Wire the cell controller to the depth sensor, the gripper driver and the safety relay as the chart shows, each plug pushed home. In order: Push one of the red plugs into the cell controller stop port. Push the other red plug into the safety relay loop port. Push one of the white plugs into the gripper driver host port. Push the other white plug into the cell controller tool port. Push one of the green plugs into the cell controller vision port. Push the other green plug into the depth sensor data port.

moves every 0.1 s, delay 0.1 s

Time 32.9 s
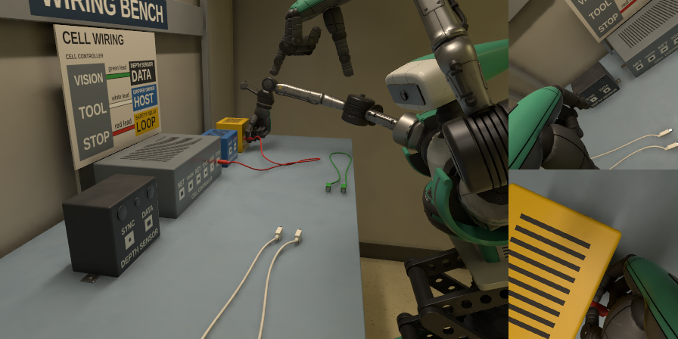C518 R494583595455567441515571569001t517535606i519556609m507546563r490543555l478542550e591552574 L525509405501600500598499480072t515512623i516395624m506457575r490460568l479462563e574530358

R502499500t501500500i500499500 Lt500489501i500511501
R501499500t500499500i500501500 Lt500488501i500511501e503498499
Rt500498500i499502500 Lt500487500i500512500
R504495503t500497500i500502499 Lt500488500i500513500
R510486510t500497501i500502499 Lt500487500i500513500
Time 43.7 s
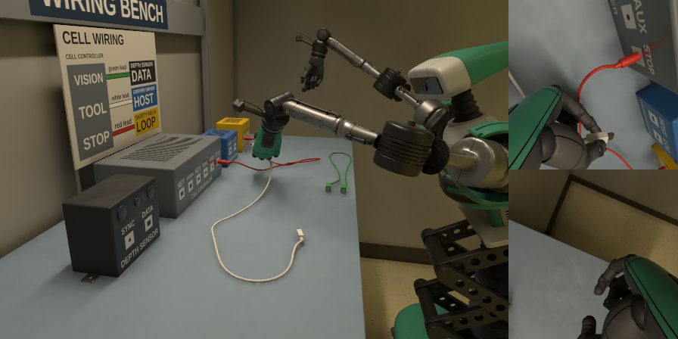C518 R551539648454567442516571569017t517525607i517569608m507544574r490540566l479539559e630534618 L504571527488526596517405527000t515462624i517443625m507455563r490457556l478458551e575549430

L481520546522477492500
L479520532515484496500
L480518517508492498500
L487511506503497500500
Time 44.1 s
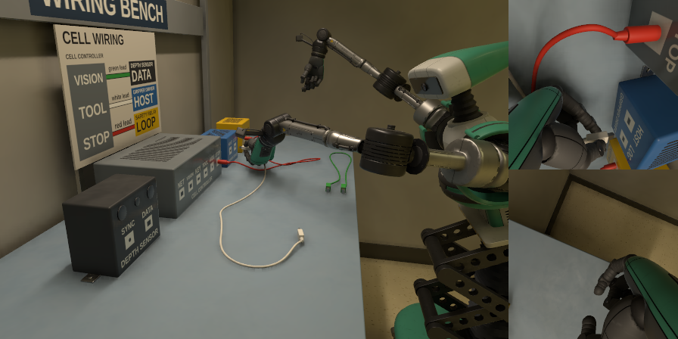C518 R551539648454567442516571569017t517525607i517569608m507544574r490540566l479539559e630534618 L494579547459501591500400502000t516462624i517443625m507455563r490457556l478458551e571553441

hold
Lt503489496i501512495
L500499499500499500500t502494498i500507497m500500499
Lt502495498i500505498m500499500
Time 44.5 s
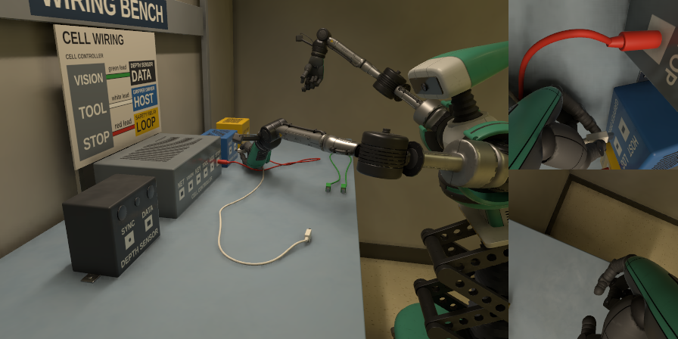C518 R551539648454567442516571569017t517525607i517569608m507544574r490540566l479539559e630534618 L492580548458500591500400500000t516463624i516443625m507455563r490457556l478458551e570556443

Lm500500501r500500501l501500501
Lt499493498i501506498
L497499500499499500500i501507498
L494500501497499500500
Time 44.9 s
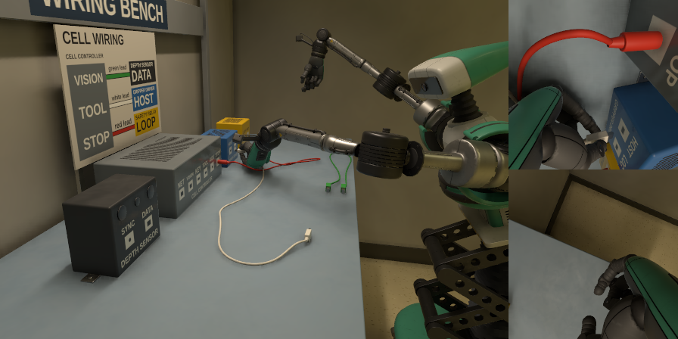C518 R551539648454567442516571569017t517525607i517569608m507544574r490540566l479539559e630534618 L492581548457500590500400500000t516463624i516442625m507455564r490457557l478458552e570555443

L492501502
L492501502499499500500t501493498
L493500501
L495499501
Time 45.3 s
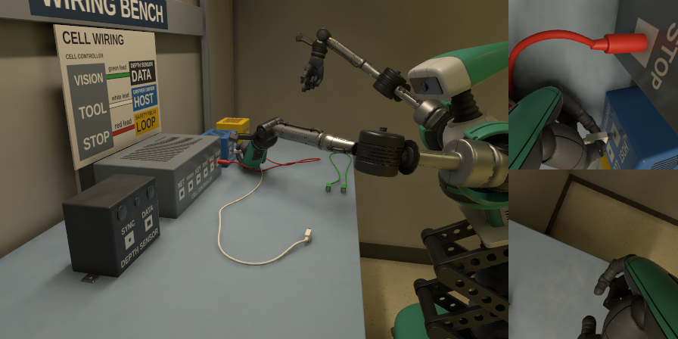C518 R551539648454567442516571569017t517525607i517569608m507544574r490540566l479539559e630534618 L488581549456503590500400503000t515463624i516442625m507455564r490457557l479458552e569556447

L496499501
L495498501i501508498
Lt502491497i502510497m500500499r500500499
Lt503490497i502512496l500500499
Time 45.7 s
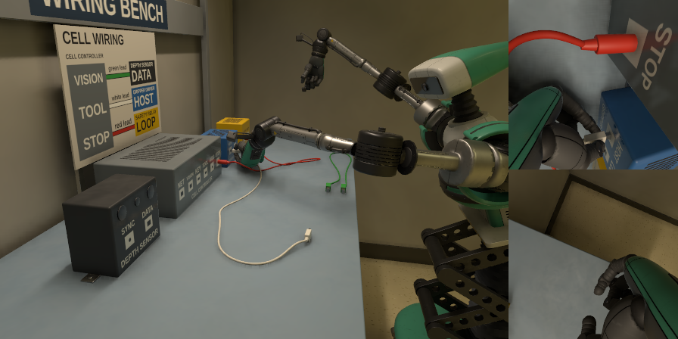C518 R551539648454567442516571569017t517525607i517569608m507544574r490540566l479539559e630534618 L487581549456503590500400503000t514462624i516442625m507455564r490457557l479458552e569556449

Lt503488496i502514495
Lt503487495i502515494
Lt503485495i503517494
L502499500500500499500
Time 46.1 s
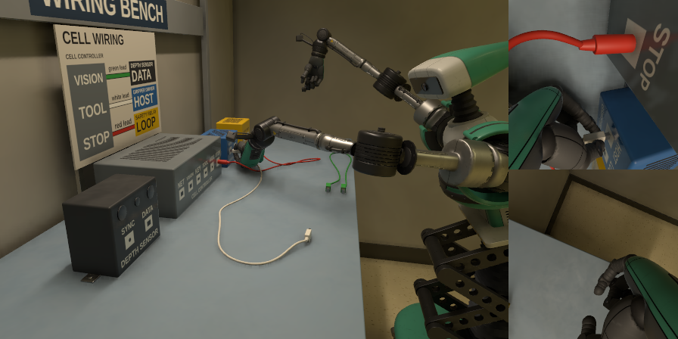C518 R551539648454567442516571569017t517525607i517569608m507544574r490540566l479539559e630534618 L487581549456503590500400503000t514462623i516442625m507455563r490457556l478458551e569556449

L505500499501500497500
L505500500501500497500t503488496i503514495
L503500500t502493498i501509497
L500500501t502494498i501507497
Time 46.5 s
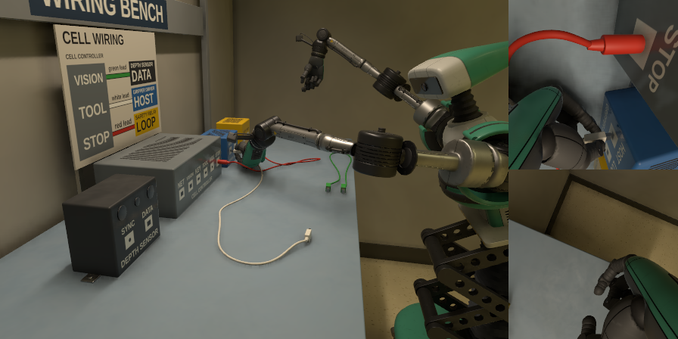C518 R551539648454567442516571569017t517525607i517569608m507544574r490540566l479539559e630534618 L488581549456503590496400502000t515462624i517442626m507455563r490457556l478458551e569556448

L497500500
L496499501l500500501
L496498501
Lt502492498
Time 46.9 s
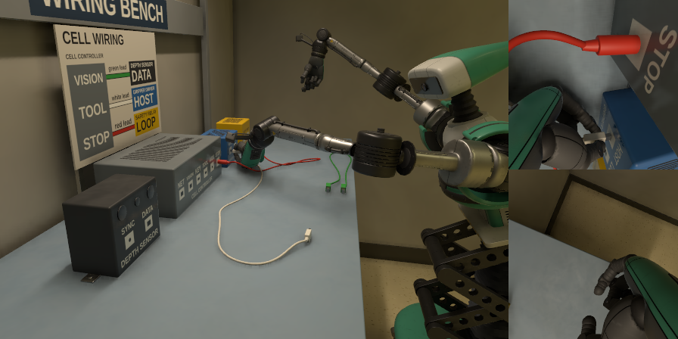C518 R551539648454567442516571569017t517525607i517569608m507544574r490540566l479539559e630534618 L487581549456504590496400502000t515463624i516442625m507455563r490457556l478458551e569557449

Lt503491497i501509497
Lt503489496i501511496l501500500
Lt503488496i502513496
Lt503485495i502515494
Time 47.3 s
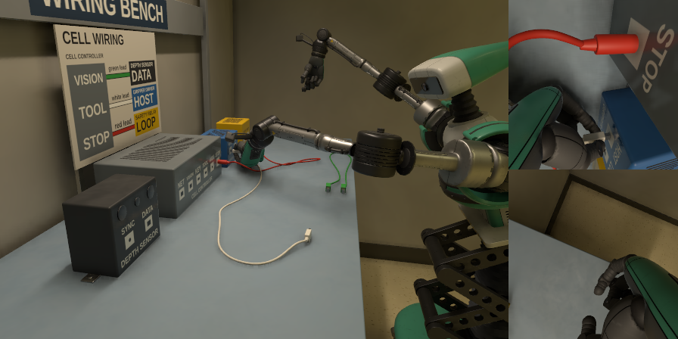C518 R551539648454567442516571569017t517525607i517569608m507544574r490540566l479539559e630534618 L487581549456503590496400502000t514462624i516442625m507455563r490457556l478458551e569557450

L502499499501500498500i503516494
L505499499502500497500
L505500499502500497500t503487495i502513495l500500499
Lt503492497i501508497
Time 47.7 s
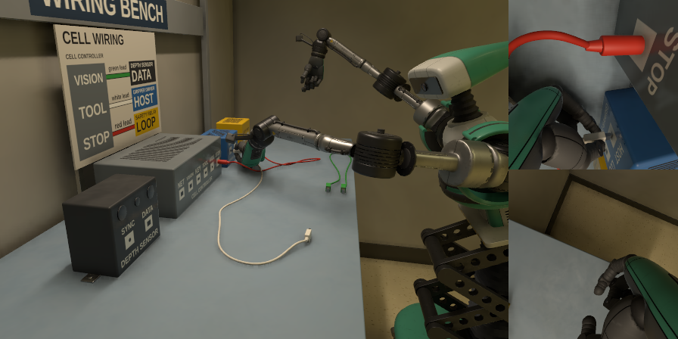C518 R551539648454567442516571569017t517525607i517569608m507544574r490540566l479539559e630534618 L488581549456503590493400500000t515462624i517443625m507455563r490457556l478458551e569557449

L499500500t502494498i500507498
L497500501
L496499501i501507498l500500501
L496498501
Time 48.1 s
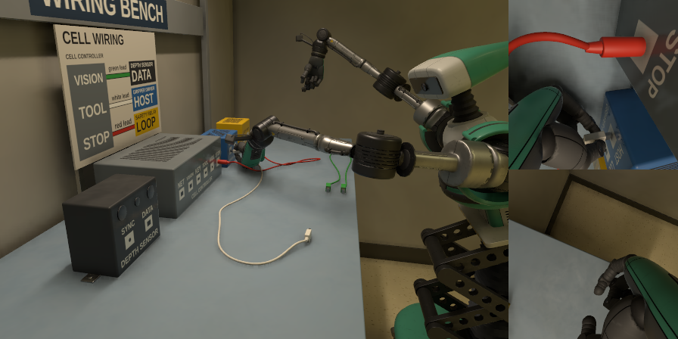C518 R551539648454567442516571569017t517525607i517569608m507544574r490540566l479539559e630534618 L487581549456503590492400500000t515463624i516442625m507455563r490457556l478458551e569557449

Lt502493498i501508497
Lt503491498i502510497
Lt502489497i502512496
Lt502488496i502513495
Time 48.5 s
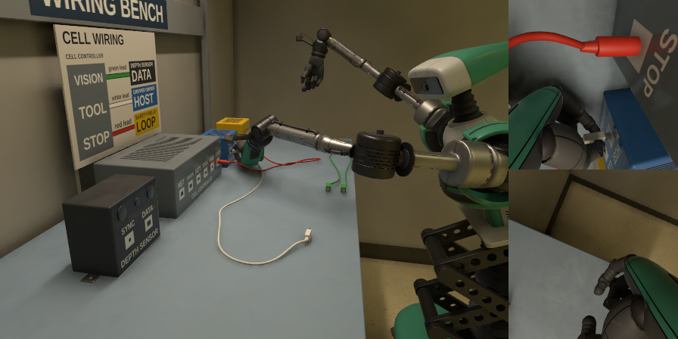C518 R551539648454567442516571569017t517525607i517569608m507544574r490540566l479539559e630534618 L487581549457503590492400500000t515462624i516442625m507455563r490457556l478458551e569558450

L498499500t502486495i502515494l501500500
L499499500t502485495i503516494
L504499499t503486495
L509500498
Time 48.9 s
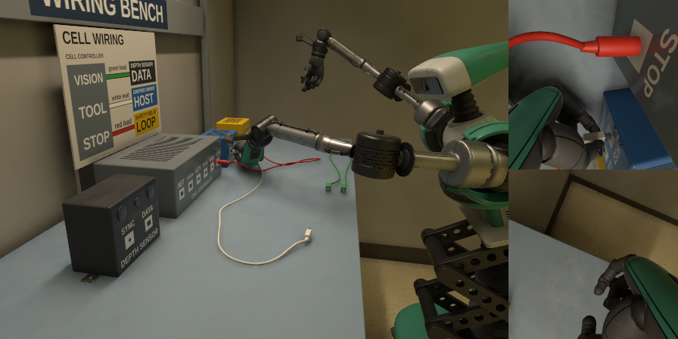C518 R551539648454567442516571569017t517525607i517569608m507544574r490540566l479539559e630534618 L487581549456503590492400500000t514461624i516442625m507455563r490457556l478458551e569558450

L513500497t502489496i502512496e502493487
L513500497t501493498i501508498l500500499
L508499498t501495498i500506498l500501500
L503500499500501500500m500500501r500500501
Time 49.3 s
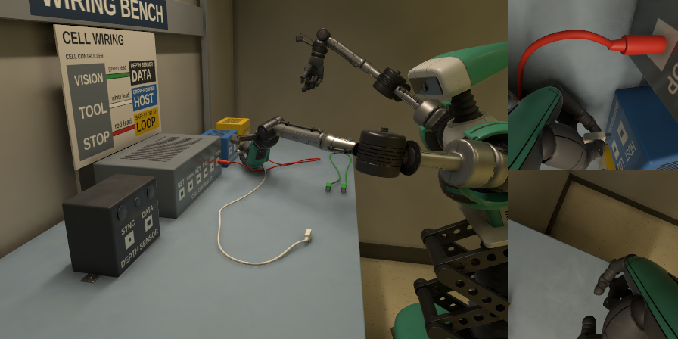C518 R551539648454567442516571569017t517525607i517569608m507544574r490540566l479539559e630534618 L492581548456503590493400500000t514462624i516442626m507455563r490457556l478458551e569555445

hold
Ll501500501
hold
L498499501499497500500
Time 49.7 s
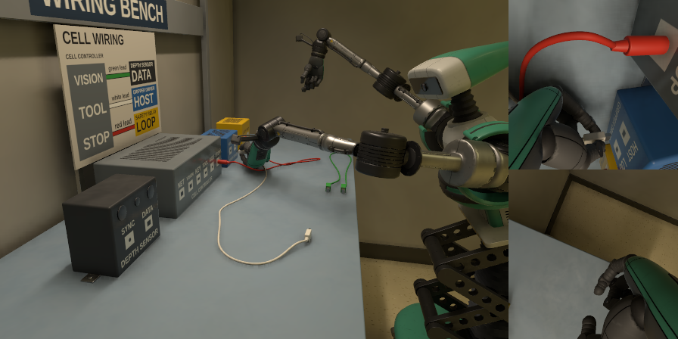C518 R551539648454567442516571569017t517525607i517569608m507544574r490540566l479539559e630534618 L492581548457503590493400500000t514463624i516442625m507455564r490457557l478459552e570556445

L494499502498495499500t501493498i501507498
L491499503498495499500
L490500503
L492500502500498500500
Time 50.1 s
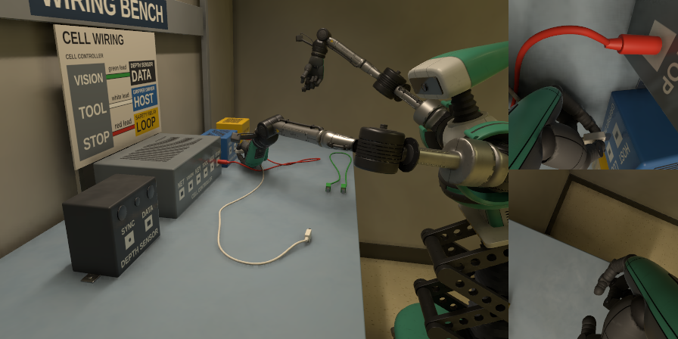C518 R551539648454567442516571569017t517525607i517569608m507544574r490540566l479539559e630534618 L489581549452505588492400501000t514462624i516442625m507455564r490457557l479459552e569554448

L494499501500499500500
L496498500
L496498500t502493498i501508497r500500499
L496498501t503491498i502510497m500500499l500500499
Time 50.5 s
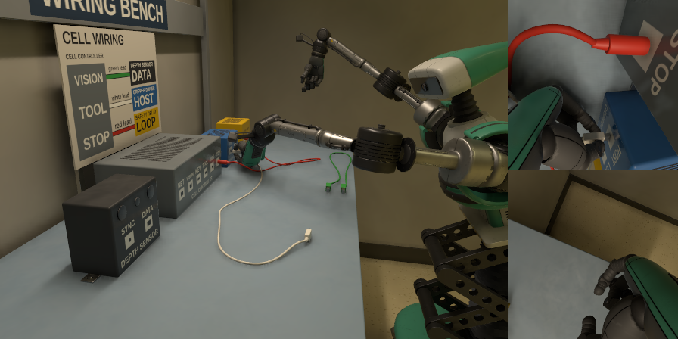C518 R551539648454567442516571569017t517525607i517569608m507544574r490540566l479539559e630534618 L487581549451506587492400502000t514462624i516441625m507455564r490457557l479459552e569555450

Lt503490497i502512496
Lt502488496i502513495
Lt503486495i503515494
Lt503485494i503517493l500499500
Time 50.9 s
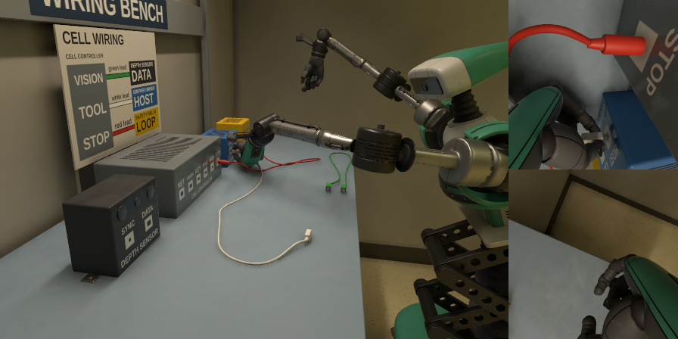C518 R551539648454567442516571569017t517525607i517569608m507544574r490540566l479539559e630534618 L486581549451506587491400502000t514461624i516442625m507455563r490457556l478459551e569555451

L504499501501496500500i503517494e502490496
L507500501502493500500e506472496
L506501498501494500500t502487496i502514495m500499500e506475496
Lt502492498i501509497r499499499e503489498
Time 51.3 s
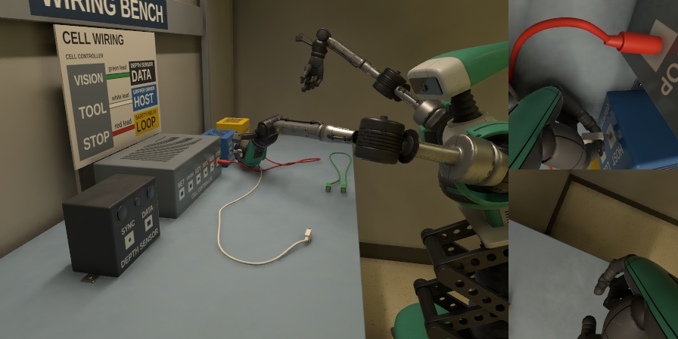C518 R550539648454567442516571569017t517525607i517569608m507544574r490540566l479539559e630534618 L487581550446504584492400500000t514462624i517442625m507455563r490457556l478458551e570550450

L499500498t502494499i501507498
L496499500t502493498
L496500501i501508498r500501500
L496499501
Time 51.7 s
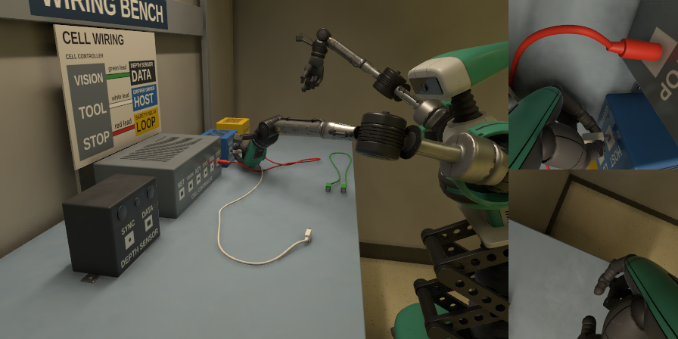C518 R551539648454567442516571569017t517525607i517569608m507544574r490540566l479539559e630534618 L486581549445505583491400500000t514462624i516442626m507455563r489456556l478458551e571548450

hold
Lt502492498i501509497
L499499501t503490497i502512496
Lt503488496i502513495
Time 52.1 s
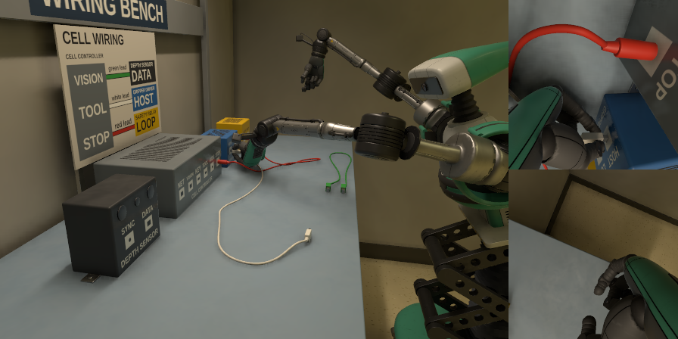C518 R551539648454567442516571569017t517525607i517569608m507544574r490540566l479539559e630534618 L486581549445505583491400500000t513462624i516442626m507455563r490457556l478458551e570548451

L499499501500499499500t503484495i503517494
L500498500500498497500t504480492i504520491
L500497501500497496500t504479492i504521491
L499497501501498497500r500499500
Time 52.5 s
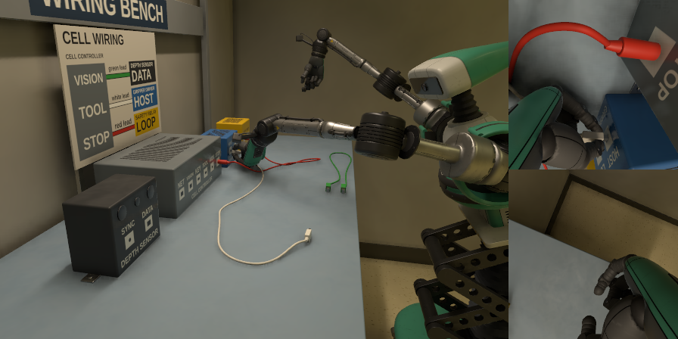C518 R551539648454567442516571569017t517525607i517569608m507544574r490540566l479539559e630534618 L486581549444506583489401500000t513461624i519442626m507455563r490457556l478458551e570548452

L499497500501499499500
hold
hold
Lt506477490i503525488e501496502
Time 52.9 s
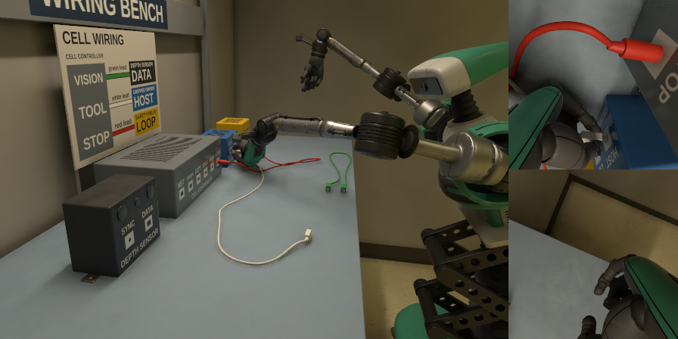C518 R551539648454567442516571569017t517525607i517569608m507544574r490540566l479539559e630534618 L486581549443507582487401499000t512460624i517442626m507455563r490457556l478458551e570548452

L499498501500499500500t507471485i505531483
L498497501t507470485i505532483
L497496501i505533482
L496496502500500500500
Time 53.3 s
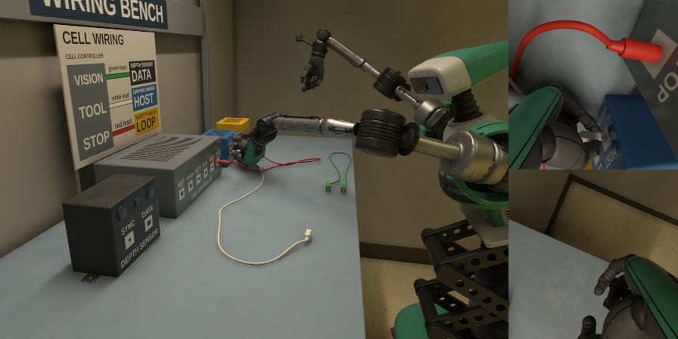C518 R551539648454567442516571569017t517525607i517569608m507544574r490540566l479539559e630533618 L486581549442508581486401499000t511459623i517442626m507455563r490457556l478458551e571546453

L494495502t509471485
L493494503
L492493503
L491493504t511474487
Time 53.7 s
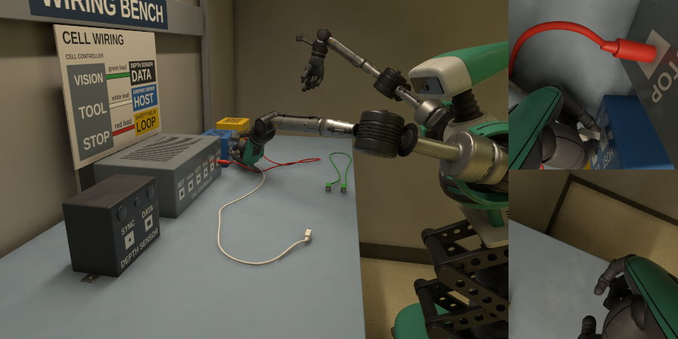C518 R551539648454567442516571569017t517525607i517569608m507544574r490540566l479539559e630533618 L485581549442509581485401500000t508456622i516441626m507455563r490457556l478458551e571547454

L490492504t510474487
L489492505
L489492505
L499501501500500500500
